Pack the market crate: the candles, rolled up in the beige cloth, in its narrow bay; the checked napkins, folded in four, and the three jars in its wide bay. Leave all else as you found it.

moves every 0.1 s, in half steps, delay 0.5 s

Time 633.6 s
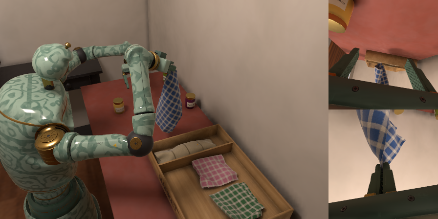C537 R508631492558553562424506565002e479657410 L462696561527567431593500536090e377672608

R516528528496498500500 L488480530509500504492
R516526528496498500500 L488480530509500504492
R515526526496498500500 L487478529509500504492
R514528524495498499500 L487478529511500503492
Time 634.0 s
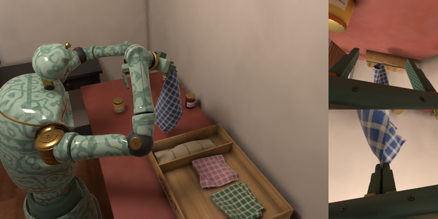C537 R508631492558553562424506565002e479657410 L462696561527567431593500536090e377672608

R503530521493498495500 L486478531512500505492
R491534517489496493500 L484476532512500505492
R483536515486494492500 L483476531512500505492
R482536513486492492500 L483476531515500505492
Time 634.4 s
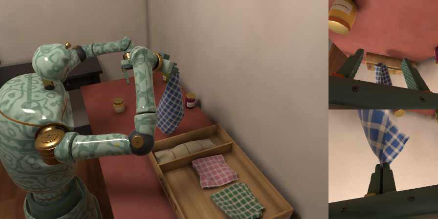C537 R512637498557555561424507564002e480659415 L460692567525572435593500536069e376668608

R480534517484492493500 L486478527512500505492
R479530519483492494500 L488480523509500504492
R475528521483492494500 L487484521509500504500
R475528521483492491500 L489484520511500503500
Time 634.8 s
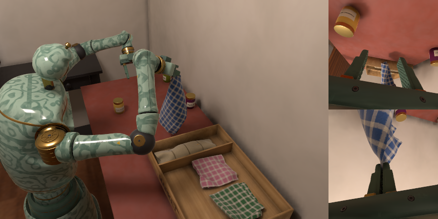C537 R513643502557557559423513562002e480661416 L458688573523577440593500536058e376666608

R475530521483492491500 L489482520509500504500
R475530521482492492500 L489482520509500504500
R470538524480490493500 L489486520509500504500
R464544530478488494500 L489490520509500504500
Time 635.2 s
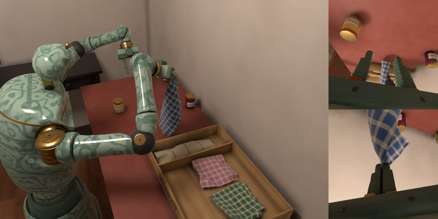C537 R509651506557561555420525555002e480661418 L454683580520583447593500536042e375662608

R463548531478488494500 L490492522509500504500
R463550531475488494500 L490492522509500504500
R463550531475488494500 L491490519509500504500
R461550532478486494500 L491490519509500504500
